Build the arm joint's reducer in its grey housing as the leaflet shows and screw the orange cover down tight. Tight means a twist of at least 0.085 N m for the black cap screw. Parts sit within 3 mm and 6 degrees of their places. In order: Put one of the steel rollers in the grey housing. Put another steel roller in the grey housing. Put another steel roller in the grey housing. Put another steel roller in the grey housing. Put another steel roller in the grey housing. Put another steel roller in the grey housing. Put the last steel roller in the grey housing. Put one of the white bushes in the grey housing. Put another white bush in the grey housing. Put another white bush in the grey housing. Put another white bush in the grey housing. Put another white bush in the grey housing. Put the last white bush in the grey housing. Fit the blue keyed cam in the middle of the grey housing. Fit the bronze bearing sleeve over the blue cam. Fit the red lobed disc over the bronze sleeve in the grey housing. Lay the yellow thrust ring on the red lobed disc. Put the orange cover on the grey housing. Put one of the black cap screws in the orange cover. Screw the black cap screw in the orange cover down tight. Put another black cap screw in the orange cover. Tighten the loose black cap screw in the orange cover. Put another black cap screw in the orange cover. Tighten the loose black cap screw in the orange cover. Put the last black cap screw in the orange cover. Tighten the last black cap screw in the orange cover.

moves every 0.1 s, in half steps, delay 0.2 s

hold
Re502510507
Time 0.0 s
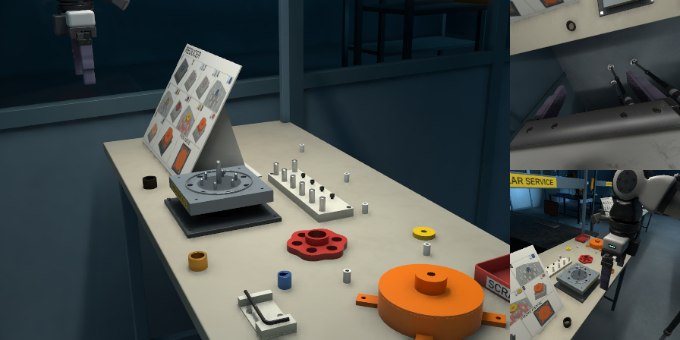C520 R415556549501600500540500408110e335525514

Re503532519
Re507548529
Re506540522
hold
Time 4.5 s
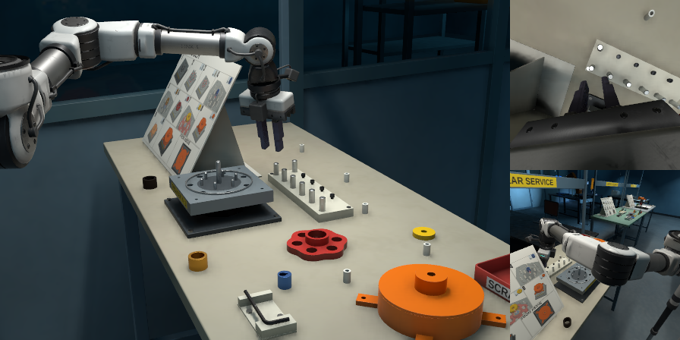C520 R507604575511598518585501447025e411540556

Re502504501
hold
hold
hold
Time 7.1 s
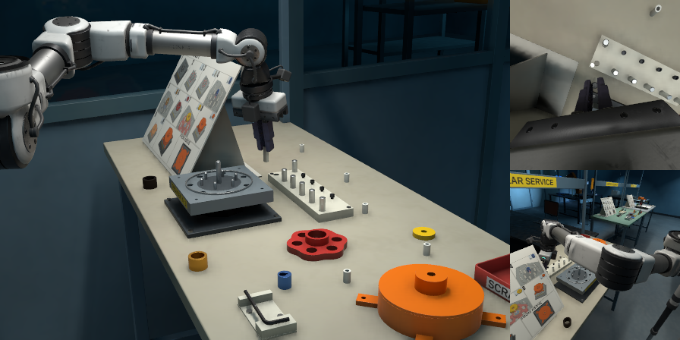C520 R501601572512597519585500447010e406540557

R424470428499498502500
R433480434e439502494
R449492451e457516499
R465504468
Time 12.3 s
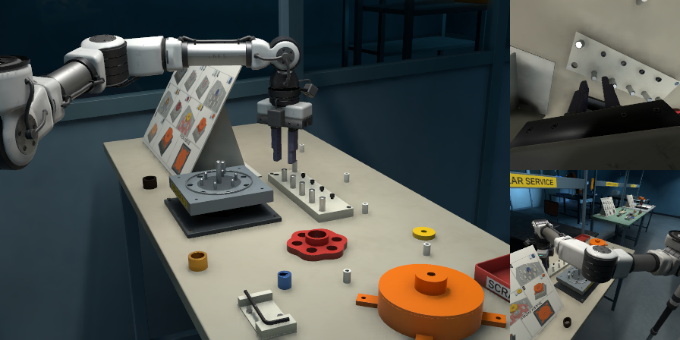C520 R513609568500600500585500447025e424550556

R500520500
hold
hold
R500500500500500500481
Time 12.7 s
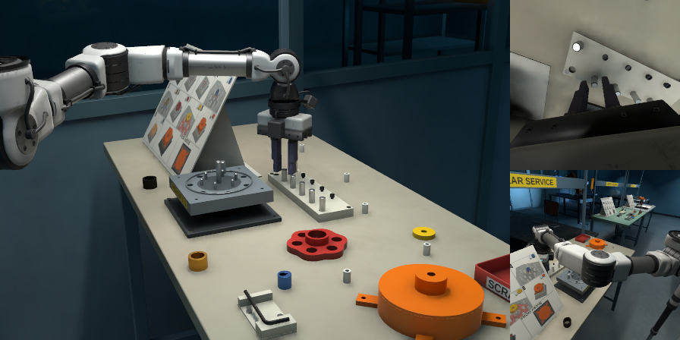C520 R513615568500600500585500447025e424553556

hold
hold
hold
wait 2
R500496500
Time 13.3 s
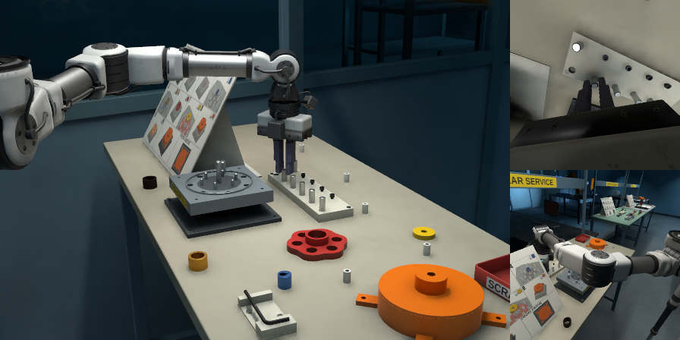C520 R513615568500600500585500447011e424553556

R500484500e501486498
R497466497e494478498
R484450483e481472501
R468440466e460466504
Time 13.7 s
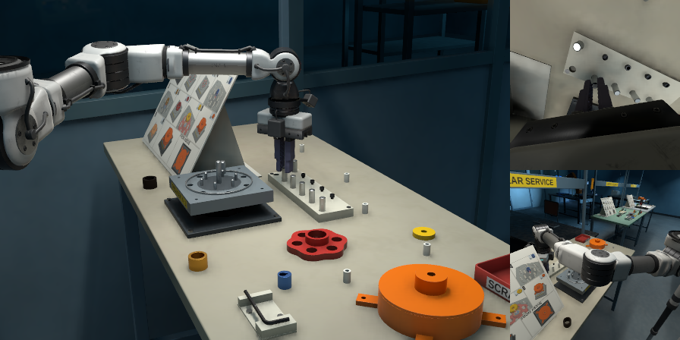C520 R513613568500600500585500447010e424552556

R452440449e447460504
R442444439e437464504
R445458442498500499500e444470501
R454472450
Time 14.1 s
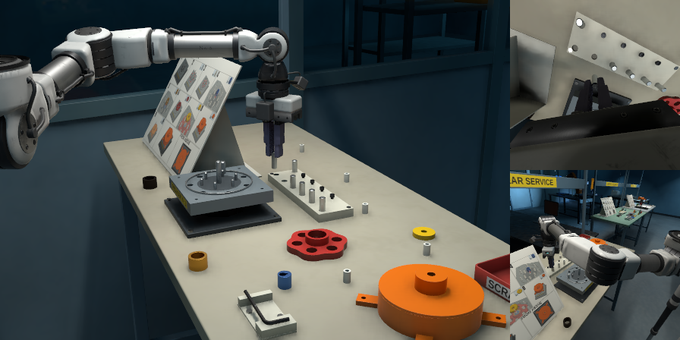C520 R506602561501600501585500447010e417545556

R454486450
R452496448
R460506458
R474514472
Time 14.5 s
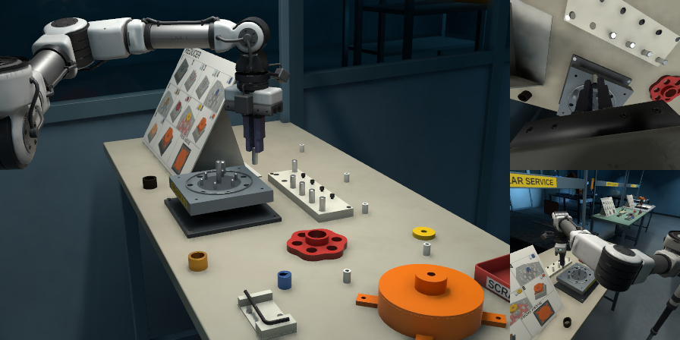C520 R496597550501600500585499447010e407541557

R489512487
hold
hold
hold
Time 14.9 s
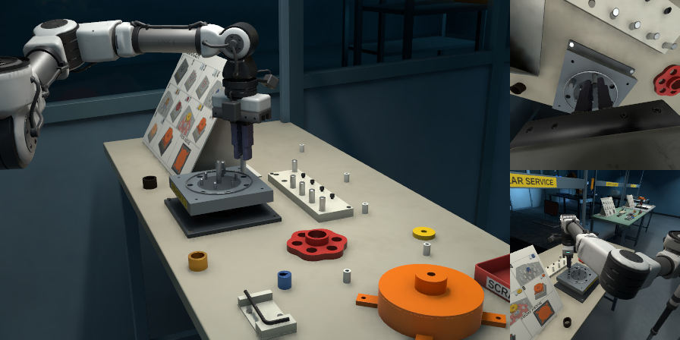C520 R491598545501600500585499447010e401541557

R500502500
R500506500499500498500e494500500
R498510499497500495500e489504501
R498512499
R500512500
R500510500
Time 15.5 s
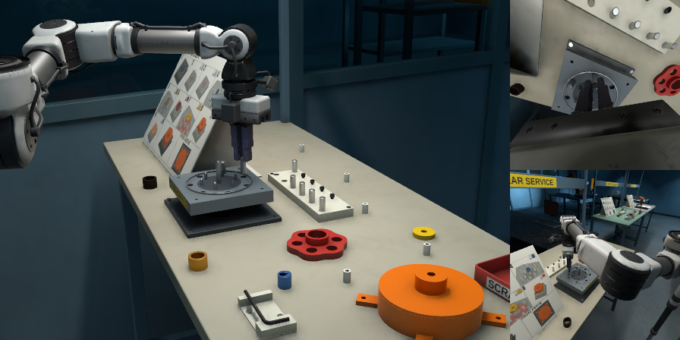C520 R491599545502600499585498447010e400542557

R500508500
R500508500
R500510500
R500510500
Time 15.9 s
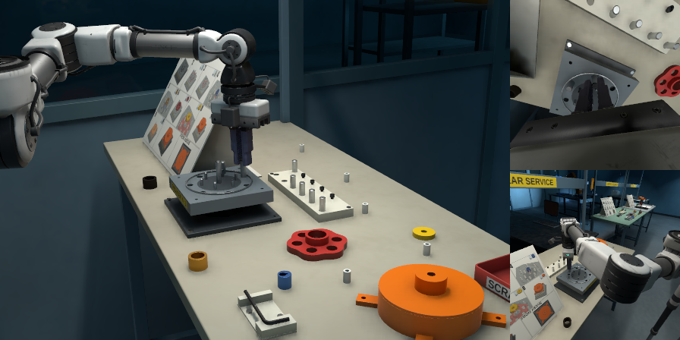C520 R491602545503600499585497447010e400543557

R500508500
R500508500
R500506500
R500504500
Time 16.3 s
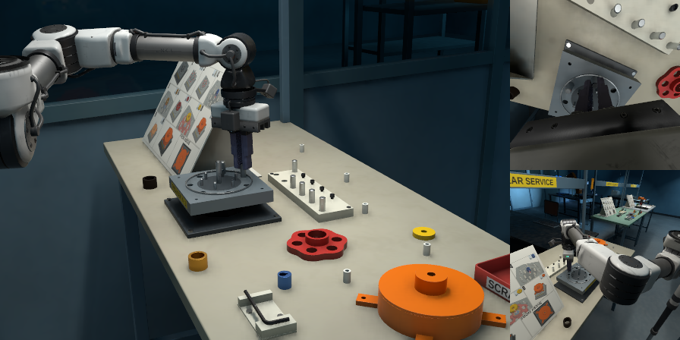C520 R491603545503600499585497447010e400544558

hold
hold
R500502500499500502510
R500502500499500502506
hold
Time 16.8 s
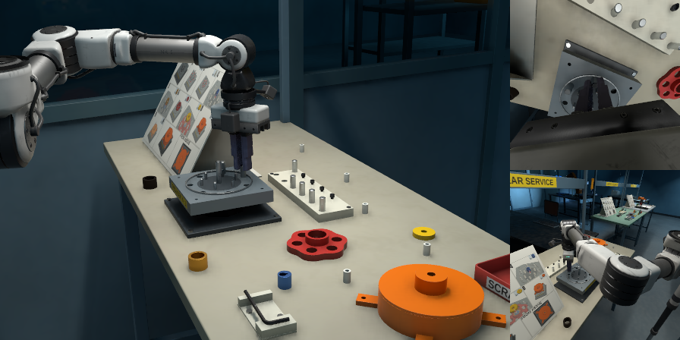C520 R491604545503600499585497447010e400544558

hold
hold
hold
R502492501500500500509
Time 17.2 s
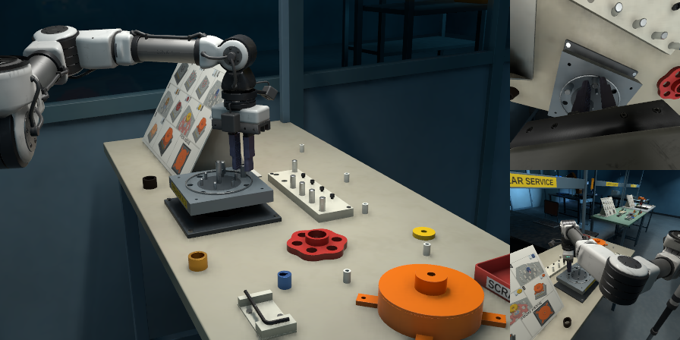C520 R491604545502600499585498447016e400544558

R502478501
R513468506
R531468515e528482495
R555484527e553490496
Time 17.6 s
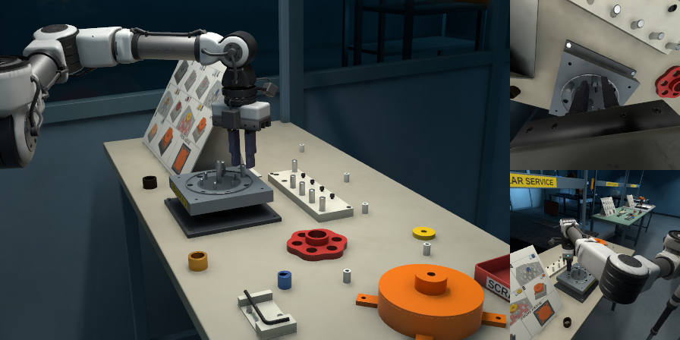C520 R491602545502600498585497447025e401544558

R576506539501498502500e578502494
R586526542
R584538542503500503500
R569540535
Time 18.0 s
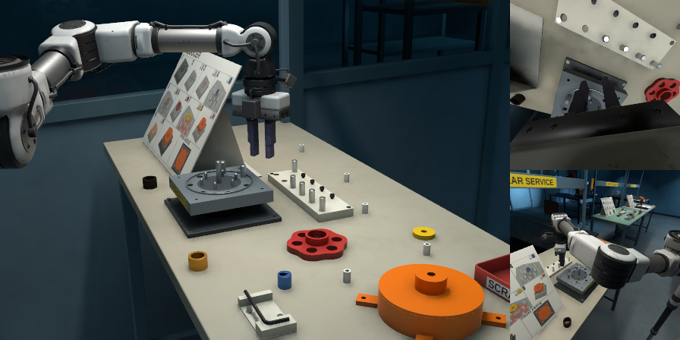C520 R503600551501600499585498448025e410542557

R551536526
R531526517502500501500
R514512508
hold
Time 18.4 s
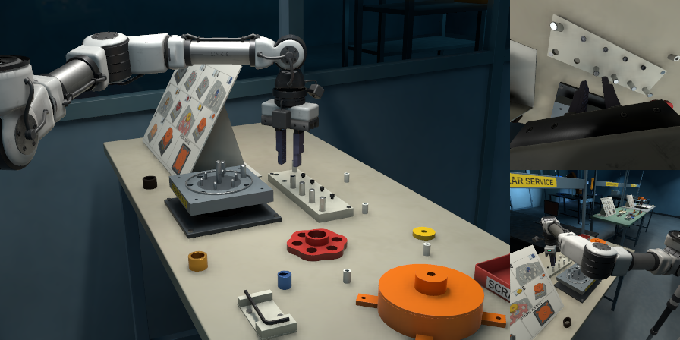C520 R516607557500600500585500448025e425548555

hold
hold
R500516500e496502501
R501532498499500498500e495510503
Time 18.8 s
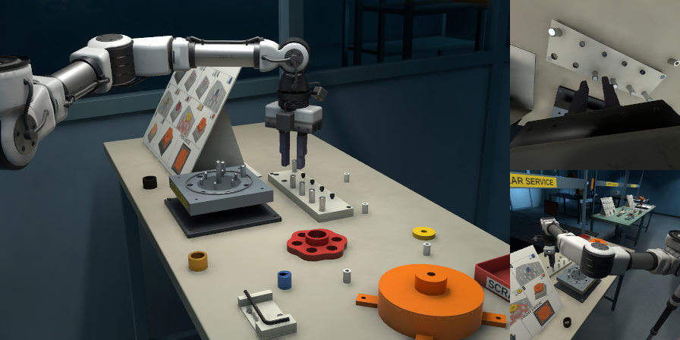C520 R517608558499600500585501448025e427549554

R499538498
R498532499
R500518500
hold
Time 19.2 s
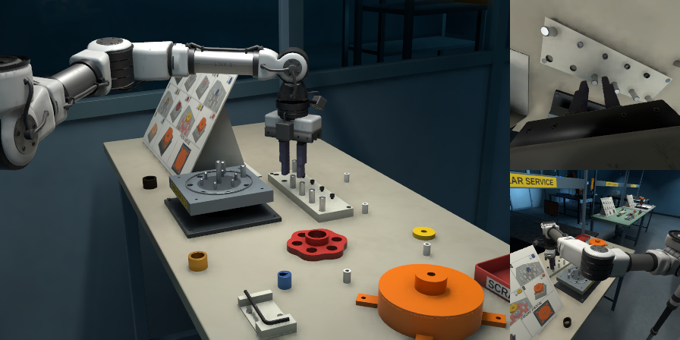C520 R517613558500600500585500448025e427550555

hold
R500500500500500500481
hold
hold
hold
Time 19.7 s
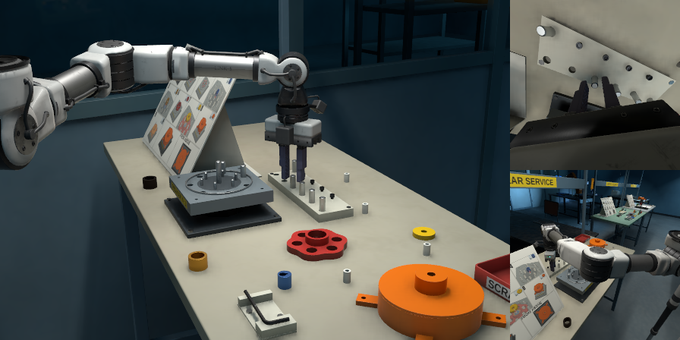C520 R517615558500600500585499448025e427552555

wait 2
R500498500
R500486500
R498470499
R485454496
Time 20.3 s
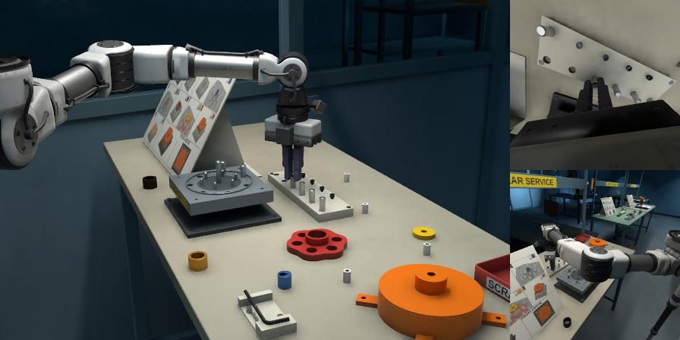C520 R517615558500600499585500448010e427552555

R469446494e468466504
R443444489e442460507
R424446483
R412450480
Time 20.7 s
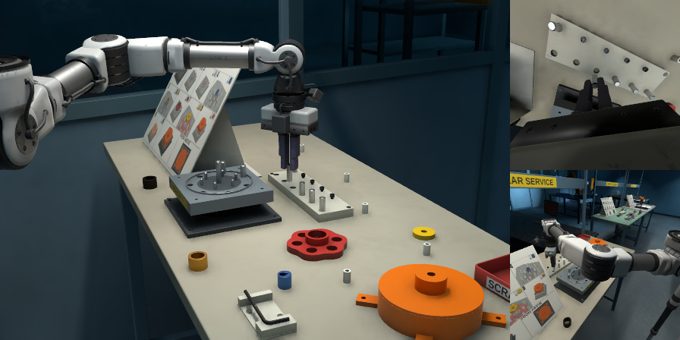C520 R514607557501600500585499447010e424548555

R410450480
R406456479e409470498
R405460476e408470494
R403474476e405480491
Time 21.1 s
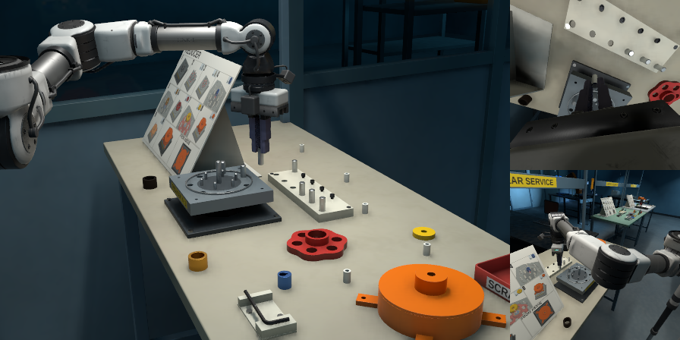C520 R498597553501600500585499448010e407541557

R402490478e406494489
R412512480e414506489
R430528483e432512490
R458540488
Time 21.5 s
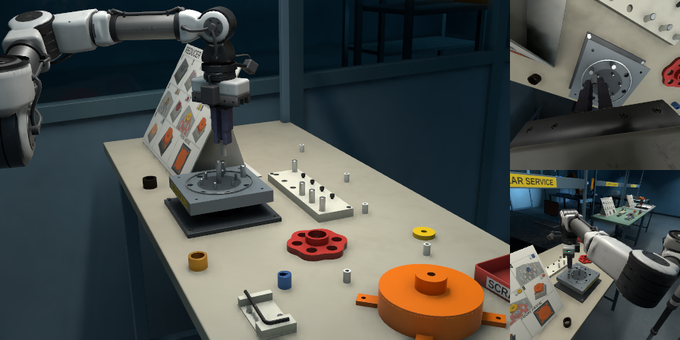C520 R479591549501600500585499448010e388537555

R479540494500500500500
R494526498
hold
hold
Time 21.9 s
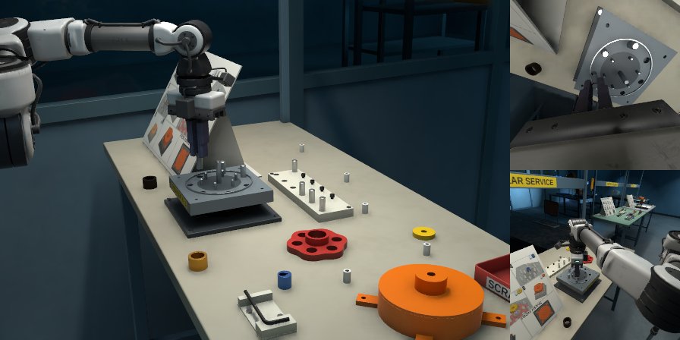C520 R468599546501600500585499448010e378541554

hold
R500502500
R499504502498502499500
R501508502
R501508502
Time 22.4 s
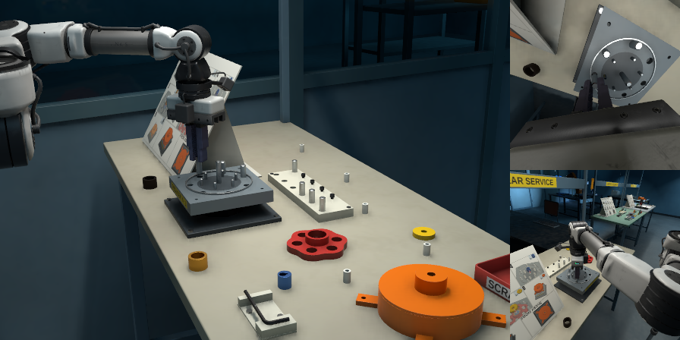C520 R468599546501600500585499447010e378541554

R500508500
R500508500
R500508500
R500508500
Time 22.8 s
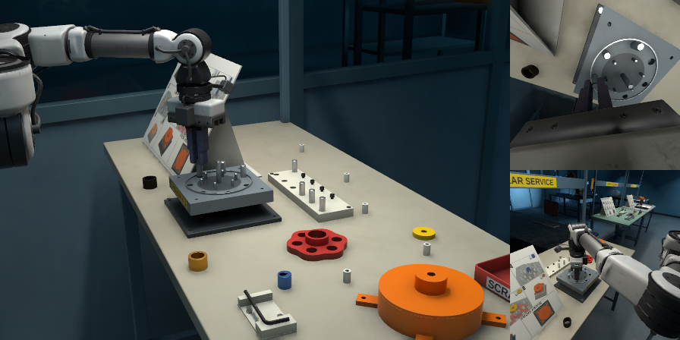C520 R469601547501600499585499447010e378542554

R500510500
R500510500
R500510500
R500508500
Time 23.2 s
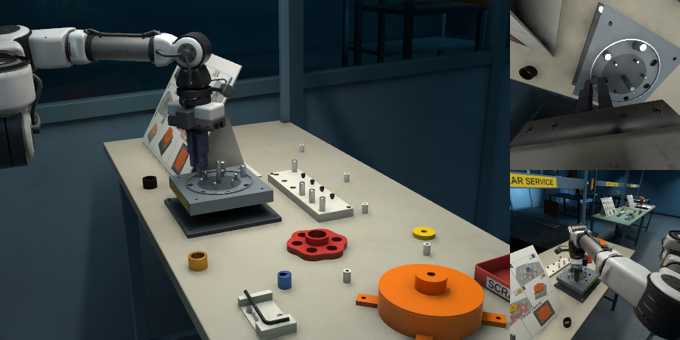C520 R469603547501600499585499447010e378543554

R500506500
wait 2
R500504500498500499510
R500504500498500499506
hold
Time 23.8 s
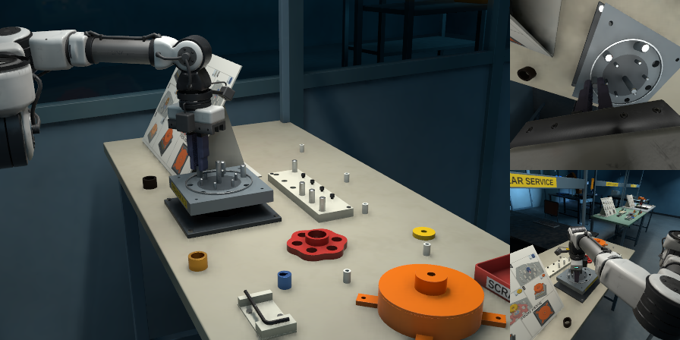C520 R469604547501600499585499447010e378544555

hold
hold
hold
R500490500500500500509
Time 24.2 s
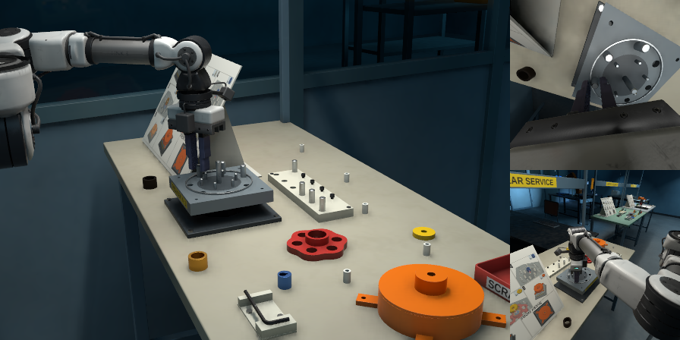C520 R469605547501600498585498447020e378545555

R500474500
R512456501
R531444500e531466500
R560450500502500501500
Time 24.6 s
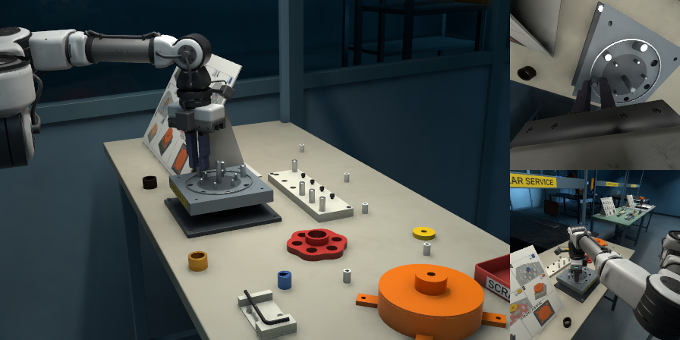C520 R469602547501600498585498447016e378544555

R589472499
R608498500
R613516502e614504506
R612528501e610510501
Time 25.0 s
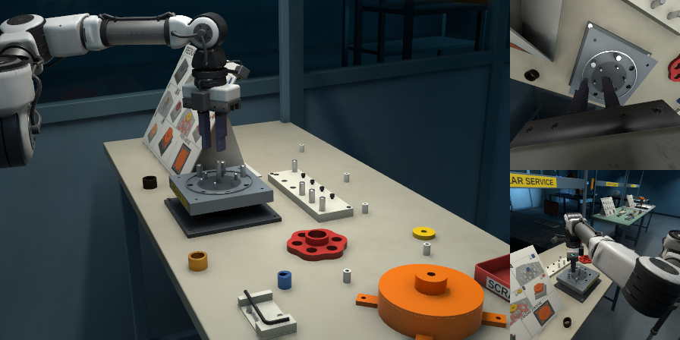C520 R479593547501600499585499447025e389539556

R610534501e607516496
R606540500e606524492
R601544501502500501500e601528486
R585542500e583530485
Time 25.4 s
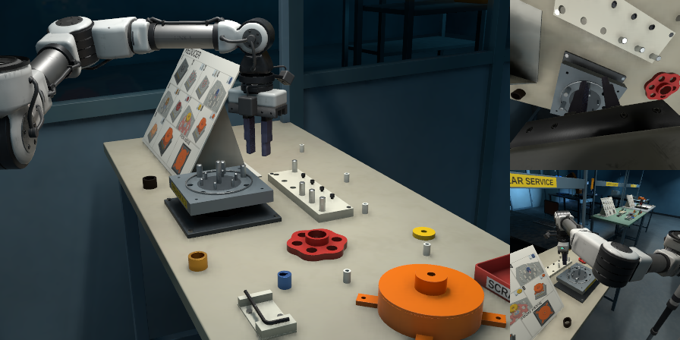C520 R502598547500600499585499447025e412541556

R564538501e562522486
R539526502
hold
R504504501
